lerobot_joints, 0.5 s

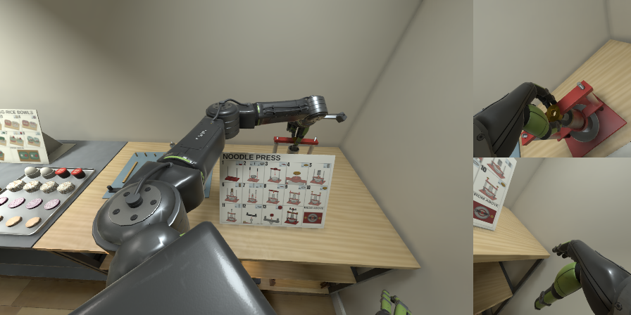R joints 26 47 -90 130 -47 -86 96, 367 -135 72, 58 0 -81, 81 -2 58, 96, tips 15 -12 123, 21 106 124, 4 106 125, -13 107 122, -28 104 102. L joints 87 40 -86 69 51 -83 74, 642 347 223, -4 4 -100, -73 -68 0, 29, tips 15 -24 124, 24 -68 125, 6 -68 124, -10 -43 56, -22 -42 51. Torso joints 449. Base. Head 51 43. Camera 74 65 645, 46 58 -68, 78 -63 0
{"right_j1.pos": 26.5, "right_j2.pos": 46.7, "right_j3.pos": -90.3, "right_j4.pos": 129.6, "right_j5.pos": -46.7, "right_j6.pos": -85.9, "right_j7.pos": 95.9, "right_grip.pos": 100, "right_thumb_x.pos": 14.9, "right_thumb_y.pos": -12.1, "right_thumb_z.pos": 123.0, "right_index_x.pos": 21.1, "right_index_y.pos": 105.7, "right_index_z.pos": 124.2, "right_middle_x.pos": 3.9, "right_middle_y.pos": 106.4, "right_middle_z.pos": 125.3, "right_ring_x.pos": -12.5, "right_ring_y.pos": 106.7, "right_ring_z.pos": 121.6, "right_little_x.pos": -28.2, "right_little_y.pos": 104.4, "right_little_z.pos": 102.2, "left_j1.pos": 87.2, "left_j2.pos": 39.6, "left_j3.pos": -86.4, "left_j4.pos": 69.2, "left_j5.pos": 51.2, "left_j6.pos": -82.7, "left_j7.pos": 73.8, "left_grip.pos": 30, "left_thumb_x.pos": 15.5, "left_thumb_y.pos": -24.2, "left_thumb_z.pos": 124.3, "left_index_x.pos": 23.8, "left_index_y.pos": -67.7, "left_index_z.pos": 125.1, "left_middle_x.pos": 6.0, "left_middle_y.pos": -68.2, "left_middle_z.pos": 124.4, "left_ring_x.pos": -10.4, "left_ring_y.pos": -43.1, "left_ring_z.pos": 56.1, "left_little_x.pos": -22.0, "left_little_y.pos": -41.5, "left_little_z.pos": 50.7, "t1.pos": 449.4, "forward.pos": 0.0, "left.pos": 0.0, "turn_left.pos": 0.0, "pan.pos": 51.3, "tilt.pos": 42.5}

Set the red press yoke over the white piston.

{"right_j1.pos": 26.5, "right_j2.pos": 46.7, "right_j3.pos": -90.2, "right_j4.pos": 129.6, "right_j5.pos": -46.6, "right_j6.pos": -85.9, "right_j7.pos": 95.8, "right_grip.pos": 100, "right_thumb_x.pos": 14.9, "right_thumb_y.pos": -12.0, "right_thumb_z.pos": 123.1, "right_index_x.pos": 21.1, "right_index_y.pos": 105.6, "right_index_z.pos": 124.3, "right_middle_x.pos": 3.9, "right_middle_y.pos": 106.3, "right_middle_z.pos": 125.3, "right_ring_x.pos": -12.6, "right_ring_y.pos": 106.7, "right_ring_z.pos": 121.6, "right_little_x.pos": -28.2, "right_little_y.pos": 104.3, "right_little_z.pos": 102.2, "left_j1.pos": 86.5, "left_j2.pos": 39.6, "left_j3.pos": -86.6, "left_j4.pos": 69.1, "left_j5.pos": 51.1, "left_j6.pos": -82.3, "left_j7.pos": 74.0, "left_grip.pos": 33, "left_thumb_x.pos": 15.3, "left_thumb_y.pos": -21.9, "left_thumb_z.pos": 124.3, "left_index_x.pos": 23.8, "left_index_y.pos": -69.8, "left_index_z.pos": 125.0, "left_middle_x.pos": 6.0, "left_middle_y.pos": -70.4, "left_middle_z.pos": 124.7, "left_ring_x.pos": -10.7, "left_ring_y.pos": -42.6, "left_ring_z.pos": 55.7, "left_little_x.pos": -21.6, "left_little_y.pos": -41.5, "left_little_z.pos": 50.6, "t1.pos": 449.3, "forward.pos": -0.1, "left.pos": 0.1, "turn_left.pos": 0.0, "pan.pos": 51.1, "tilt.pos": 42.4}
